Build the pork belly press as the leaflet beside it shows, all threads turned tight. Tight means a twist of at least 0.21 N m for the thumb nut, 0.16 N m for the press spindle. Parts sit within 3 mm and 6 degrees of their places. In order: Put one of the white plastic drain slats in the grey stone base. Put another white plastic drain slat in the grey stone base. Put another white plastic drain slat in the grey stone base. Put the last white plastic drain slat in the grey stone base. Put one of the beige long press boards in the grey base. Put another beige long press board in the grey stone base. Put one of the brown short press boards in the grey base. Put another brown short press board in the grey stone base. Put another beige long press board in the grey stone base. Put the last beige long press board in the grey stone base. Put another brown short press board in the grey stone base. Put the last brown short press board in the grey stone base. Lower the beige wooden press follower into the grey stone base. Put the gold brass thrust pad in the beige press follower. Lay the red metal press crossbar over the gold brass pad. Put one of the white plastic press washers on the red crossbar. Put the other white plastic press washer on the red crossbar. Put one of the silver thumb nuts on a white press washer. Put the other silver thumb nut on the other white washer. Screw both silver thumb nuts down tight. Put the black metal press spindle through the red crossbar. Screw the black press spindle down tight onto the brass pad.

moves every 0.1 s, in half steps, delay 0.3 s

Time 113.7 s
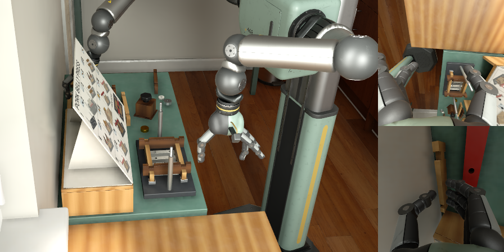C533 R410753674460591494590540514019t500481645i523518646m500518647r477517646e475647733 L533712542500600500401500486096t500558645i523398629m500444647r477398629e597621511

hold
R494508499500500509500
R488516498498500517500
R490526497498498517500
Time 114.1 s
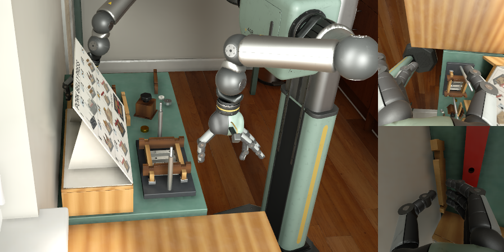C533 R411753674460591494590541514019t500481645i523518646m500518647r477517646e475647733 L533712542500600500401500485096t500558645i523398629m500444647r477398629e597621511

R494530499498498512500
R497526501499500506500
R502520501
R506508501
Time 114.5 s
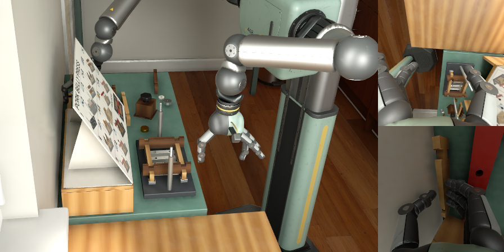C533 R408758673450586492585550514019t500481645i523518646m500518647r477517646e475651733 L533712542500600500401500485096t500558645i523398629m500444647r477398629e597621511

R511502501500500496500
R511496501500500491500
R512494502501500489500
R514494503502500488500
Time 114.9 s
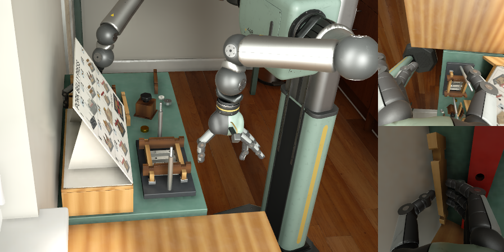C533 R409761673451587492586550514020t500480645i523518646m500518647r477517646e475653732 L533712542500600500401500485096t500558645i523398629m500444647r477398629e597621511

R512494502502500488500
R506500501502500492500
R500506500t500502500i500499500m500498500
R497506501t500505500i500495500m500495500
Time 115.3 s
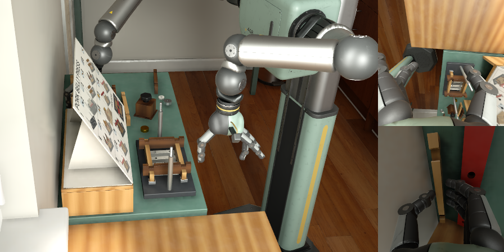C533 R411761674459591493590542514020t500480645i523518646m500518647r477517646e475652731 L533712542500600500401500485096t500558645i523398629m500444647r477398629e597621511

R497500501m500495500
Rt500505500i500496500m500495500
R500498500t500505500i500495500m500495500
Rt500499500i500495500m500499500
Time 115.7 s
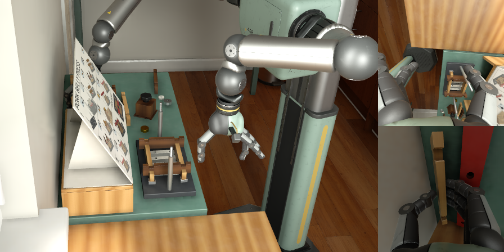C533 R411762674460591494590541515013t500483645i523515646m500515647r477518646e474652730 L533712542500600500401500485096t500558645i523398629m500444647r477398629e597621511

Rt500504498i500499499m500497499r500499500
Rt500510496i500497498m500495498r500496499
Rt500516493i500495497m500492497r500493498
Ri500493497m500492496
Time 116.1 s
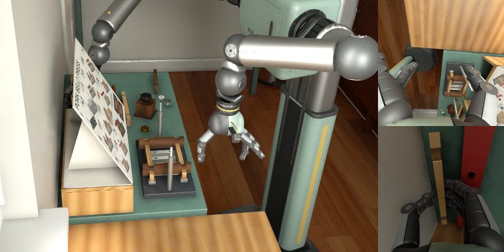C533 R410762674460591494590541515012t500484645i523512647m500513647r477518646e474652730 L533712542500600500401500486096t500558645i523398629m500444647r477398629e597621511

Rt500514494i500492497m500490496
R502496501
R504482502
R506466501
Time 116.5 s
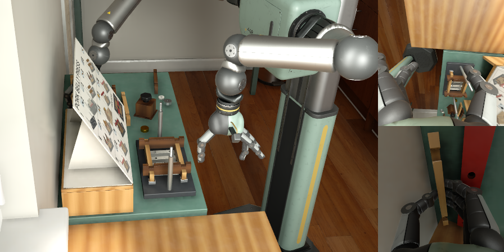C533 R410762674460591494590541515009t500487644i523513646m500513647r477515646e474652730 L533712542500600500401500486096t500558645i523398629m500444647r477398629e597621511

R521458507
R543458514e512476532
R562452520e518470542
R577446526501500498500
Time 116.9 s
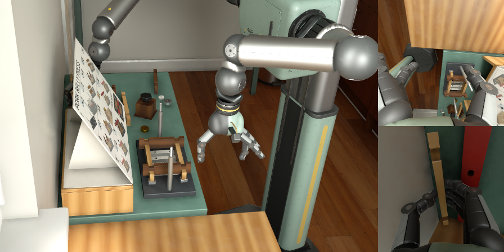C533 R412756674460591494590541514009t500487644i523512646m500513647r477515646e475649733 L533712542500600500401500486096t500558645i523398629m500444647r477398629e597621511

R585442528500500496500
R588440527500500491500
R586440526502502488500
R586440521503502486500
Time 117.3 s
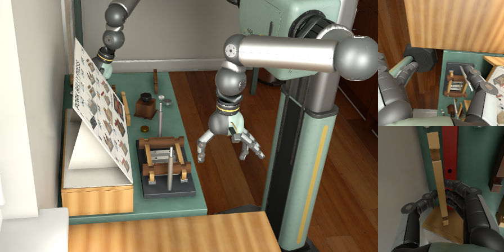C533 R428745679461592494591540515009t500487644i523512646m500513647r477515646e481643745 L533712542500600500401500485096t500558645i523398629m500444647r477398629e597621511

R588440513503500486500e520472522
R590438505503500486500
R588436493503502486500
R585438477503502486500e493458483
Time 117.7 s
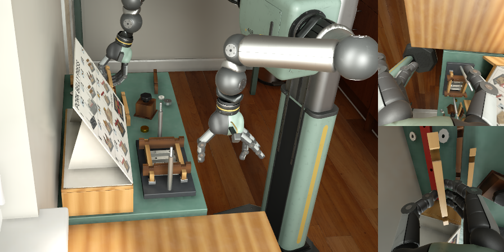C533 R447732683469595495594531515009t500487644i523512646m500513647r477515646e488639754 L533712542500600500401500485096t500558645i523398629m500444647r477398629e597621511

R579440458503500486500e483438459
R571444445503500486500e479420437
R562448427504502484500e475416416
R551454414504502484500e476418401
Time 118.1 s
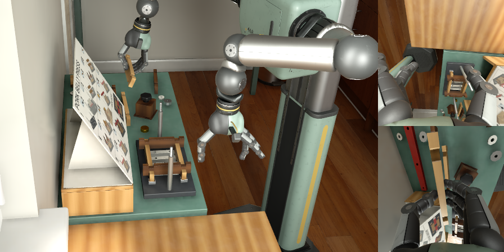C533 R465718679478598497596522514009t500487644i523512646m500513647r477515646e488630751 L533712543500600500401500485096t500558645i523398629m500444647r477398629e597621511

R539462405501500485500e481432392
R529468400500500487500e481454392
R521474398500500487500e482472395
R516478395501500485500
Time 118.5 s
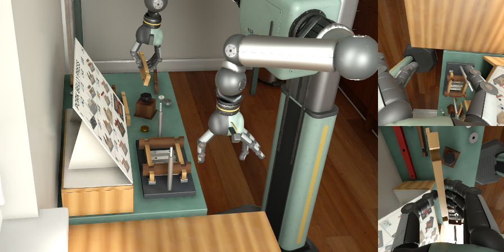C533 R476709661488599499598511514009t500487644i523512646m500513647r477515646e483612731 L533712542500600500401500485096t500558645i523398629m500444647r477398629e597620511

R512482397503502486500
R510482396502502488500
R508482396500500487500
R507484397500500487500e507498397
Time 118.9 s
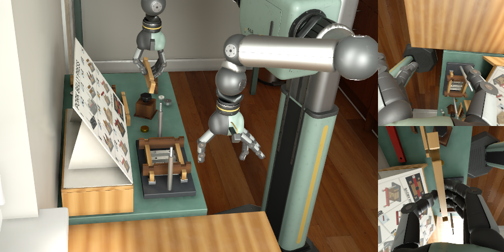C533 R479704638499600502599501513009t500487644i523512646m500513647r477515646e480607708 L533712542500600500401500486096t500558645i523398629m500444647r477398629e597621511

R507488397501500489500
R508496400500500491500
R509518407499500493500
R507542420
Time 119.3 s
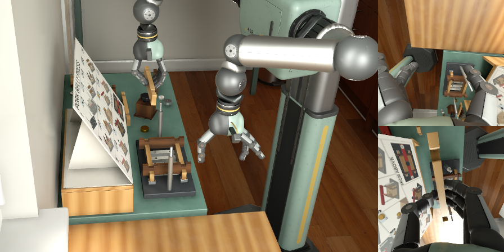C533 R481701615509600504599491513009t500487644i523512646m500513647r477515646e481607684 L533712542500600500401500485096t500558645i523398629m500444647r477398629e597620511

R505570444
R503590465
R500602487
R500602500
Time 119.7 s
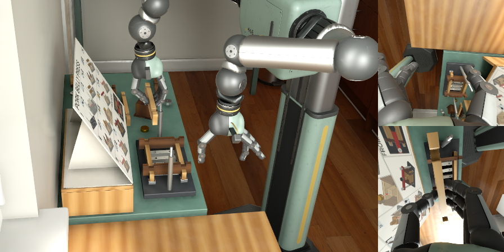C533 R483710596512599504598488513009t500487644i523512646m500513647r477515646e484615666 L534712542500600500401500485096t500558645i523398629m500444647r477398629e597620511

R502592505
R501576503t500513495m500489496r500494498
R501554503
R503534504500502500500
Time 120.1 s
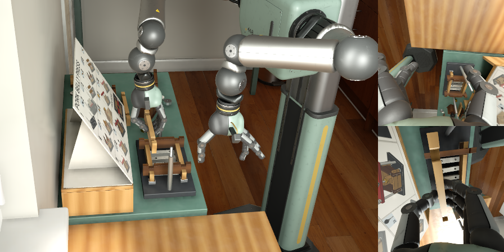C533 R483732594512599504598488513009t500487644i523512646m500513647r477515646e481629661 L533712542500600500401500486096t500558645i523398629m500444647r477398629e597620511

R501514503
hold
hold
hold
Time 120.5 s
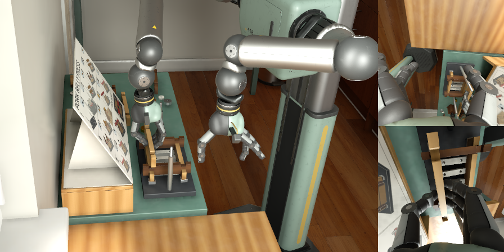C533 R483741594512599504599488512009t500486645i523512646m500513647r477515646e481635659 L534712542500600500401500485096t500558645i523398629m500444647r477398629e597620511

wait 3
R502498505
hold
R501498503
hold
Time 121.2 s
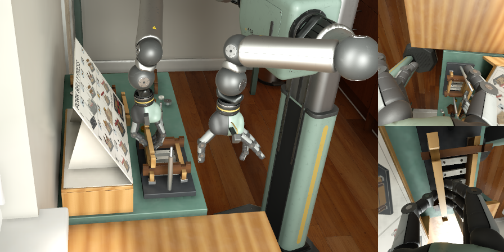C533 R483741595512599504599488512009t500486645i523512646m500513647r477515646e481635659 L533712542500600500401500485096t500558645i523398629m500444647r477398629e597620511

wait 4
R501500503
R500504504
R500504504498502499500
R500502504
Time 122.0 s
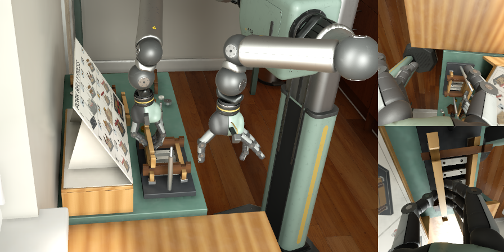C533 R483741595512599504599488512009t500486645i523512646m500513647r477515646e481635659 L533712542500600500401500485096t500558645i523398629m500444647r477398629e597620511

R500504504
R501506503
R501508503
R501508503
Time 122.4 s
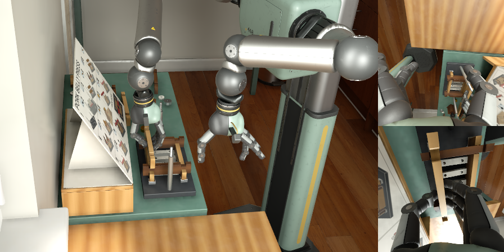C533 R482742595513599503599487511009t500486645i523512646m500513647r477515646e480636660 L533712542500600500401500485096t500558645i523398629m500444647r477398629e597620511

R501508503
R501508503
R501508503
R501506503
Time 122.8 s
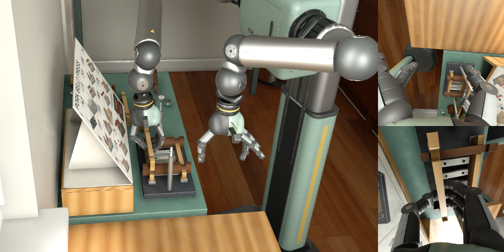C533 R482745595513599503599487511009t500486645i523512646m500513647r477515646e480637660 L533712542500600500401500485096t500558645i523398629m500444647r477398629e597620511

R504506502
R504508502
R501506503i500494498r500495498
R501502503
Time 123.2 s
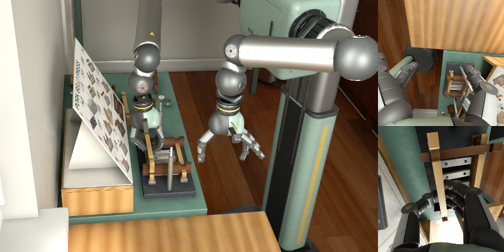C533 R482747595512599503599487511009t500486645i523512646m500513647r477514646e480639659 L533712542500600500401500485096t500558645i523398629m500444647r477398629e597620511

R501498503
hold
hold
hold
hold
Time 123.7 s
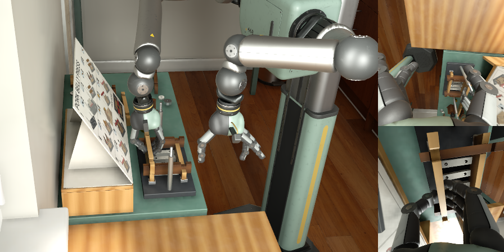C533 R482747595512599503599487511009t500486645i523512646m500513647r477514645e480639659 L533712542500600500401500485096t500558645i523398629m500444647r477398629e597620511

hold
Rt500508497i500496499m500494498r500497499
Rt500501500i500499500m500499500r500499500
Rt500499500i500501500m500501500r500501500
hold
Rt500499500i500501500m500501500r500501500
Ri500501500r500501500
Rt500496500i500504500m500504500r500504500
Rt500493499i500506500m500506499r500506500
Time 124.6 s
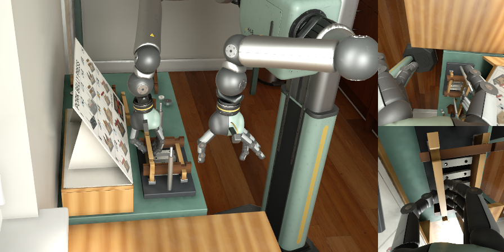C533 R482747595512599503599487511013t500484645i523514647m500515647r477516646e480639659 L533712542500600500401500485096t500558645i523398629m500444647r477398629e597620511

hold
Rt500496500m500503500r500503501
Rt500499500m500501500r500500501
hold
Rr500498500
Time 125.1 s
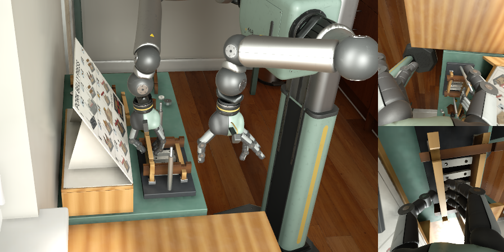C533 R482747595512599503599487511023t500479645i523519647m500520646r477521646e480639659 L533712542500600500401500485096t500558645i523398629m500444647r477398629e597620511

hold
R503492504
R503474504
R502454510t500502500i500498500m500498500r500498500
R500438525t500503499
R496430546501500498500t500500501i500499500m500499500r500499500
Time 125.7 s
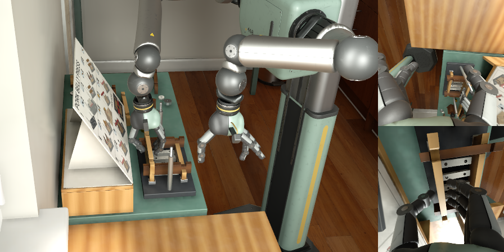C533 R483745595512599503599487511024t500478645i523520647m500520647r477520647e480638660 L533712542500600500401500485096t500558645i523398629m500444647r477398629e597620511

R493434571501498494500t500501500i500499500m500499500r500499500
R489442592500498491500t500506498i500496499m500497499r500496499
R486446602501496489500t500501500i500499500m500499500r500499500
R484448602503496490500e491462588
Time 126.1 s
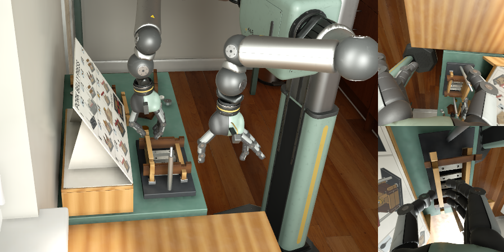C533 R482731604514599503598486511022t500479645i523518647m500519646r477519647e477629671 L534712542500600500401500486096t500558645i523398629m500444647r477398629e597620511

R483450600503496490500i500502500e498464585
R481452599503496490500e500470584
R477456599501496489500i500501500e504476582
R471460600501498489500e509478575
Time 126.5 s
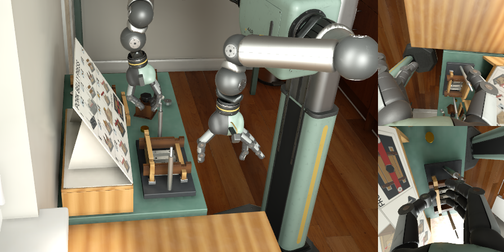C533 R478720626521598504597479514019t500481645i523517646m500518646r477517646e474621692 L533712542500600500401500486096t500558645i523398629m500444647r477398629e597621511

R467464603502498492500
R464468601502496492500e517476557
R458472600503496490500e521468541
R453478595503496490500e517476527
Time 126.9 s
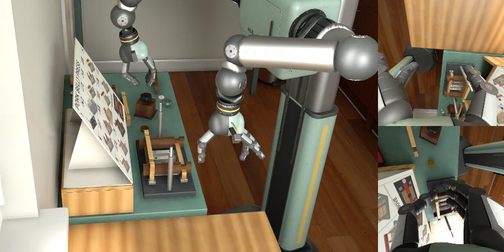C533 R472711647528596505595472516019t500481645i523518646m500518646r477517647e476616711 L533712542500600500401500485096t500558645i523398629m500444647r477398629e597620511

R454492586502496492500e508490518
R456514574502498492500
R464546558502498492500
R476576541501496494500
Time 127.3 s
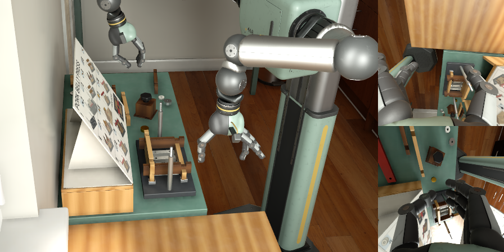C533 R462707668534594507592465518019t500481645i523518646m500518646r477517647e480611720 L534712542500600500401500485096t500558645i523398629m500444647r477398629e597620511

R485596524500498496500
R494604511501500498500
R500610504
R502604501e478578486
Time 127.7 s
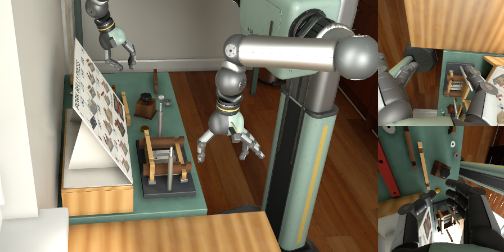C533 R456722677540591508589460519019t500481645i523518646m500518646r477517647e476619718 L533712542500600500401500485096t500558645i523398629m500444647r477398629e597620511

R502592501e482582491
R502576501e488564489
R502552501e493540487
R503530499
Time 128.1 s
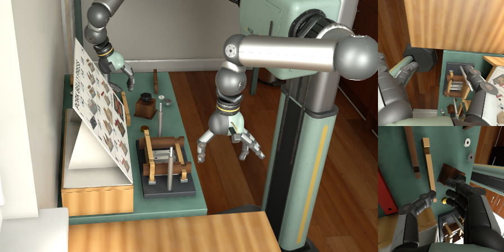C533 R456745678540591509589459519019t500481645i523518646m500518646r477517647e471636716 L533712542500600500401500485096t500558645i523398629m500444647r477398629e597621511

hold
R502500501
hold
hold
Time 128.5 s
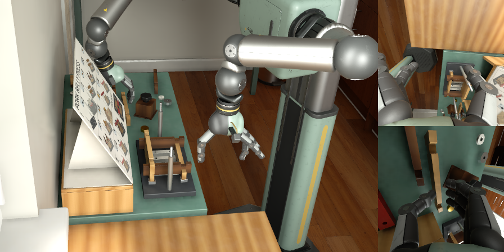C533 R456753678540591508589459519019t500481645i523518646m500518646r477517647e470641715 L533712542500600500401500485096t500558645i523398629m500444647r477398629e597620511

R503514504e499522497
R504530505500502500500e498536499
R504534505e497534496
R503526504500502500500
R498514499
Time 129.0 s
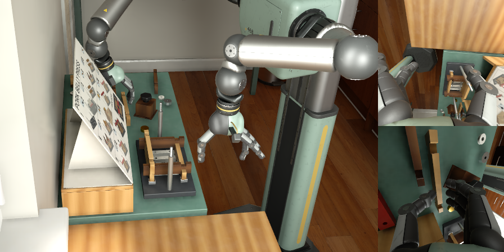C533 R456755678540591508589459519019t500481645i523518646m500518646r477517647e470645715 L534712542500600500401500485096t500558645i523398629m500444647r477398629e597621511

R495502497
R492496498
R491498500
R496502500
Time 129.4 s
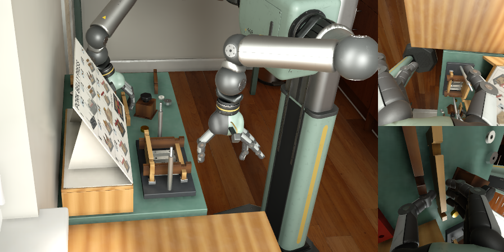C533 R455760678540591508590459518019t500481645i523518646m500518646r477518647e470648714 L533712542500600500401500486096t500558645i523398629m500444647r477398629e597621511

R502506501t500501500i500499500m500499500r500498500
R505504503t500505500i500496500m500495500r500495500
R506500501
R506498501t500505500i500496500m500495500r500495500
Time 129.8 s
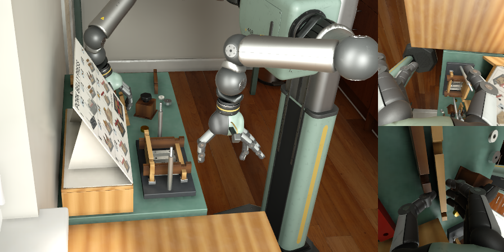C533 R454760678540591508590459518019t500481645i523518646m500518646r477518647e470648713 L533712542500600500401500485096t500558645i523398629m500444647r477398629e597621511

Rt500505500i500495500m500495500r500495500
Rt500499500m500499500r500499500
Rt500501499i500499500r500498499
Rt500507497i500498499m500497498r500496498
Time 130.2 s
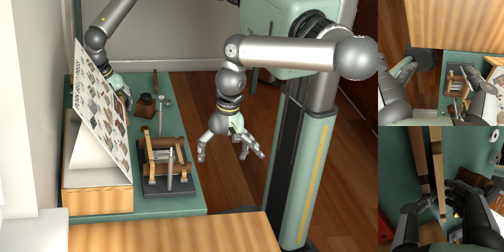C533 R455761678540591508590459518012t500484645i523514646m500514647r477513647e470649714 L533712542500600500401500485096t500558645i523398629m500444647r477398629e597621511

Rt500513495i500496498m500494498r500494498
Rt500517493i500493497m500492497r500492497
hold
Rr500492497
